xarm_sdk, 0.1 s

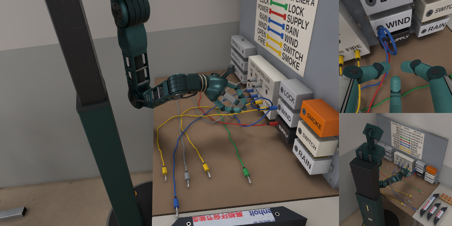R 371 -233 152, 68 -38 -63, -72 -51 -46, 21, tips 0 -19 152, 17 10 152, -16 9 152. Base. Camera -55 -872 605, 21 83 -52, 94 -31 -11
arm.set_servo_cartesian([371.3, -233.1, 152.4, -143.6, -38.6, -79.3])
arm.set_gripper_position(121)
arm.move_thumb(0.0, -18.9, 151.9)
arm.move_index(16.5, 9.5, 151.9)
arm.move_middle(-16.1, 9.3, 152.3)
base.move(0.0, 0.0, 0.0)

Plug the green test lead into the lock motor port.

arm.set_servo_cartesian([370.9, -232.2, 152.4, -143.5, -38.7, -79.2])
arm.set_gripper_position(130)
arm.move_thumb(0.0, -19.1, 151.9)
arm.move_index(17.1, 10.1, 152.2)
arm.move_middle(-17.2, 10.0, 152.4)
base.move(-0.2, 0.0, 0.0)
